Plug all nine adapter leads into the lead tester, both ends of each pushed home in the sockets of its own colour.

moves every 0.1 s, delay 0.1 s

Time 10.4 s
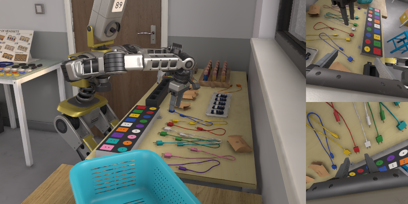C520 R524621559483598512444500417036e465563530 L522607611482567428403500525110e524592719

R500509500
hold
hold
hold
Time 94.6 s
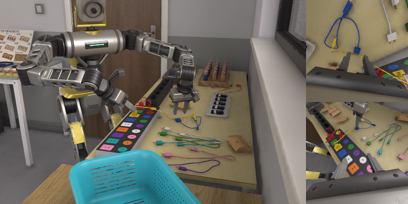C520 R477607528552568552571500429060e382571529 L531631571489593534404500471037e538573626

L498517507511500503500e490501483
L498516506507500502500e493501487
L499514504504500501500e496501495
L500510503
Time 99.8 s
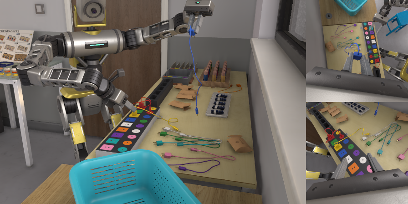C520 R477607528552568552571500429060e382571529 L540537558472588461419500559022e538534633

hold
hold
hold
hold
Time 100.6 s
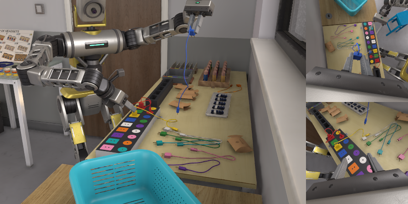C520 R477607528552568552571500429060e382571529 L540537558472588461419500559022e538534633

hold
R500500500500500500510 L492498501499502501500
L482496503498503502500
L471494505497504502500
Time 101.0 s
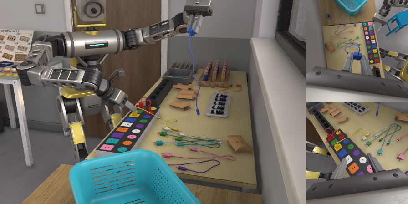C520 R477607528552568552571500429070e382571529 L539536558471587461420500560022e538534633

L464492506497505503500
L460490506496506504500
L460490506496506504500e502500507
R502501502500500499500 L465492505497505503500
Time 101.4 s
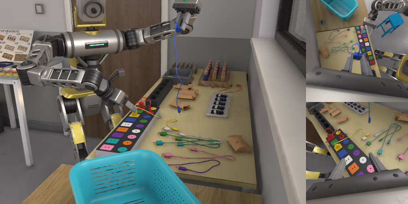C520 R477607528552568552571500430070e382571529 L524533560465584459424500565022e540536636

R504501504501500499500 L472494504497504503500
R506502506501500499500 L481496503498503502500
R507502507502500498500 L489497502499502502500
R508503508502500498500 L494498501
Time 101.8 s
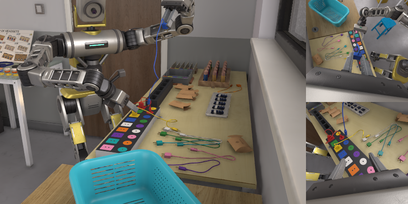C520 R478607529553567553571500430070e383572529 L512531562459581458428500570022e540536637

R509503508502500498500
R509503509502500498500
R508503509502500497500
R508503509502500497500
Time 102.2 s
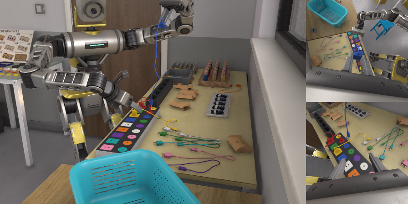C520 R482608533554563555571500430070e385575530 L511530562458580458429500570022e540536637

R509502509502500498500
R508502508502500498500
R507503507502500498500
R505502506502500499500
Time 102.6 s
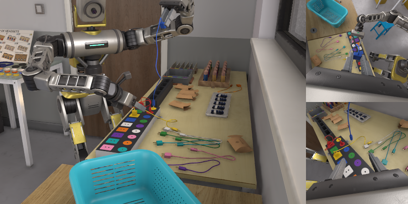C520 R485609537557560557571500430070e386577531 L511530562458580458429500570022e540536637

R504501504
R503501502501500499500
R502501502
hold
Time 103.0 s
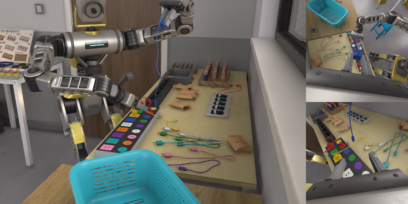C520 R487610538557558558571500430070e388578531 L511530562458580458429500570022e540536637

hold
hold
hold
hold
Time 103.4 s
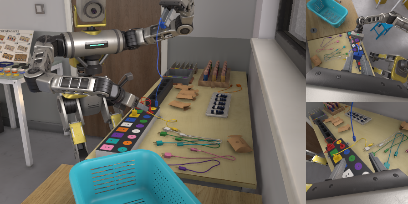C520 R487610539558557558571500430070e388578531 L511530562458580458429500570022e540536637

hold
hold
hold
hold
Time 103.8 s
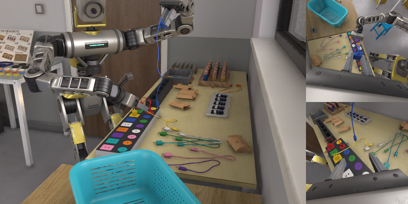C520 R487610539558557558571500430070e388578531 L511530562458580458429500570022e540536637

hold
hold
hold
R508501508502500501474
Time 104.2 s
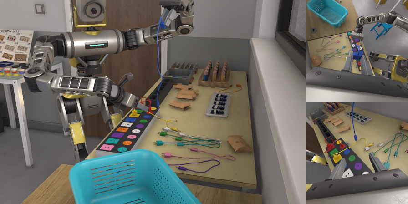C520 R487610539558557558571500430070e388578531 L511530562458580458429500570022e540536637

R517502517504500501500
R524503525506500502500
R527503528506500502500
R526502527505500502500
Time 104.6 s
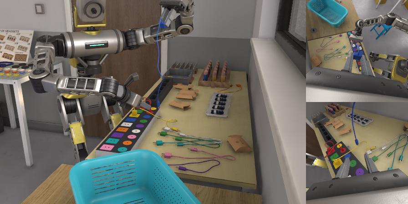C520 R494611545557555561571505430044e393580533 L511530562458580458429500570022e540536637

R523501523503501501500
R517500516
R510500510
R505500505
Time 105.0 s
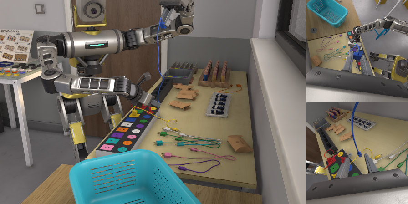C520 R503611555556553564570510430044e402581536 L511530562458580458429500570022e540536637

hold
hold
hold
hold
R508500501499500497490
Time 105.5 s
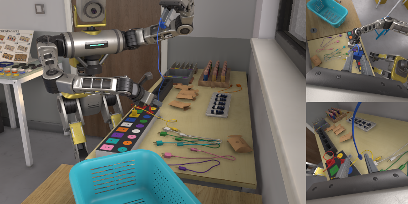C520 R505611556556553563570510430044e403581536 L511530562458580458429500570022e540536637

R515500501498500495482
R512501501498500496500
hold
R500500500
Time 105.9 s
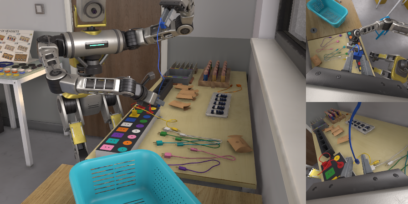C520 R509612556559551562571504429026e406582538 L511530562458580458429500570022e540536637

R500500501500500500474
hold
R500500500
hold
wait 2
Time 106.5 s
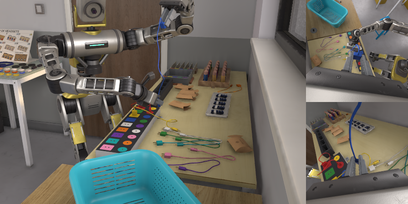C520 R509612556559551562571504429011e406582538 L511530562458580458429500570022e540536637

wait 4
B501500504
B503500513
B506500527
R501500500 B508500542
R501500501 L501500501 B511501554
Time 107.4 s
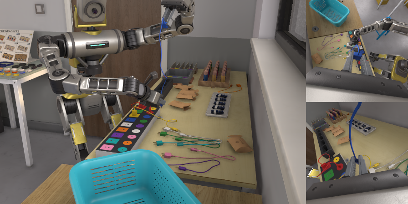C520 R513612559557551564573504432011e411582536 L514530565460580456426500567022e541536641

R501500501 B513501564
R501500501500499500500 L501500501 B515501570
B515501574
B515501574
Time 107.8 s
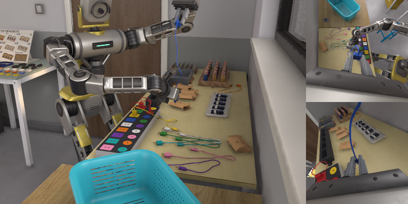C520 R529612574543551574585504447011e433582533 L530530580468580450415500553022e542536659

B514501571
L500500500 B513501565
B512501557
B510500546
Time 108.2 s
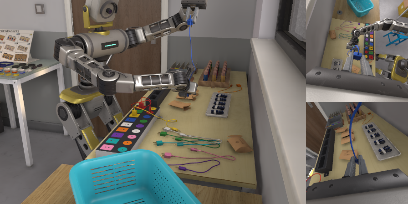C520 R545612594526551582594504467011e460582534 L544530600480580444406500534022e539536680

R500500499 B507500533
B503500519
R500500499 L499500499
R499500498500501500500
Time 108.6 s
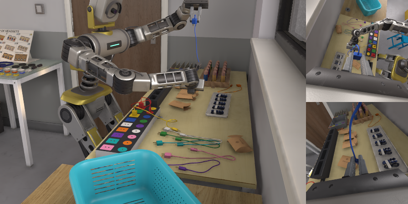C520 R551612605518551584597504477011e473582536 L549530611486580442403500523022e536536690

L500500498
hold
hold
R500500501
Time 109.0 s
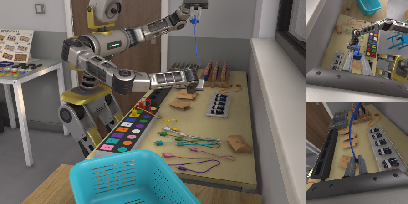C520 R550612604518551584597504476011e472582535 L549530610486580442403500524022e536536690

hold
hold
hold
R495498490499500500500 L495508505
R489495477 L489518511
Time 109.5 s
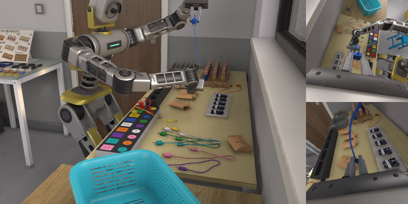C520 R550612604518551584597504476011e472582535 L549530611486580442403500524022e536536690

R483492463498500500500 L481530515
R478491454497500501500 L475538515499501500500
R475489448496500501500 L470543511498501501500
R474488446496500501500 L466545505498501501500
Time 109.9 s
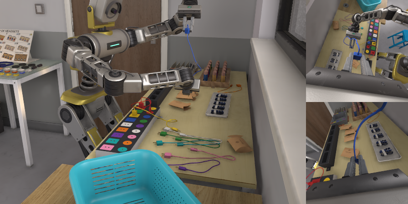C520 R542608587518555582597504475011e464580525 L540544616486580441403500524022e534544701

R473487446496499501500 L464545496497501501500
R472487446496499501500 L464544489496501501500
R471486447495500501500 L464542483495501502500
R471485448495500501500 L464540479495500502500e498510504
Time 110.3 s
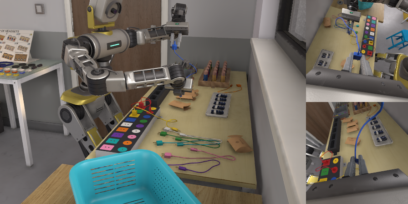C520 R531603564518560578597503475011e451575513 L525563614484576437403500525022e530553712

R470484449494499501500 L464538476495500502500
R469482450493499502500 L465536473494501501500
R467480453492500502500e471481487 L466535470494501501500
R465478455491500502500e471480489 L466533468494500502500
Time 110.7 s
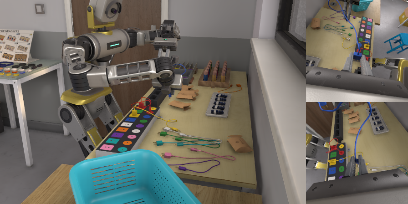C520 R517595542516567572597503475011e438569506 L510580603482571432403500525022e531558711

R463474460490500502500e470480491 L467531466493500502500
R462471466488500503500 L468530464493500501500
R460467480485500504500 L468529462493500501500
R462462496483500504500 L469527460493500501500
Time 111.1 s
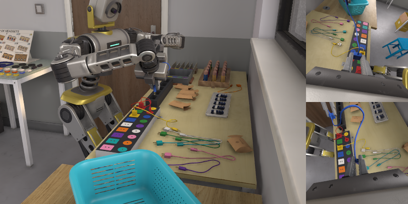C520 R501584526514579560597502474011e425561502 L495593588480563425403500526022e537566696

R469464518483500503500 L470525458493500502500
R479469535485500503500 L472525457493500502500e494539451
R487477539489500503500 L475529460494499501500e488539458
R493484534492500502500 L480533466495499500500
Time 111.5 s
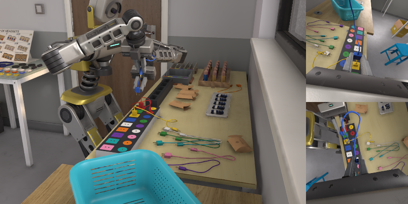C520 R489569535511591539597500474011e419552501 L482604571477554419404499527022e537582675

R496490525495500502500 L487534477497499500500
R498494516 L495533487498500500500
R500497508500500500500 L500526495
L501517499
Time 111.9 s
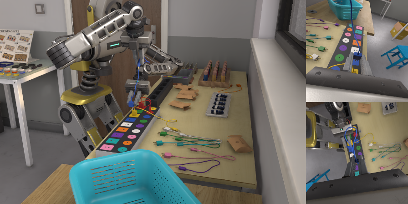C520 R487565545509594533596500474011e424548502 L476618562477550417404500527022e531596667

L501509500
R500500500
hold
hold
hold
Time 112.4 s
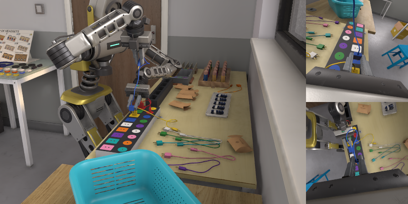C520 R487565545509594533596500474011e424548502 L477621562477551417404500527022e529599668

L500504498
L500508496
L499510494e498503495
L498510494e498503494
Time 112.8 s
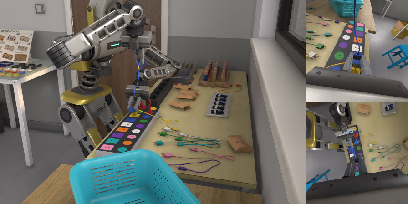C520 R487565545509594533596500474011e424548502 L477623561477551417404500527022e528600668

L499509495
L499508496
L499506497
L499506498
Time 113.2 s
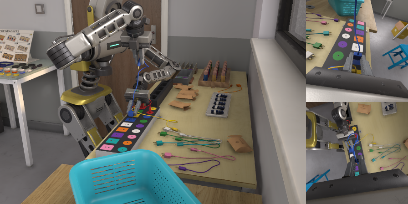C520 R487565545509594533596500474011e424548502 L476627559477551417404500527022e527601666

L500506499
L500508500
hold
hold
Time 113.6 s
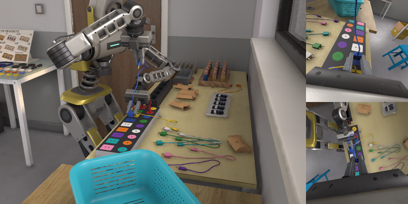C520 R487565545509594533596500474011e424548502 L476627559477549416404501527022e527602666

L500503500
L500499500
L500498499
L500498498
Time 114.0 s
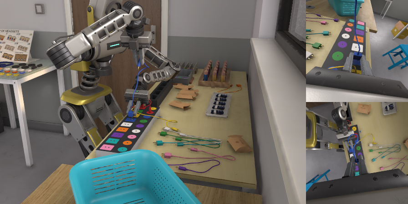C520 R487565545509594533596500474011e424548502 L476627559477551417404500527022e527602666

L500501499
L500503500
L500505500
L500506500
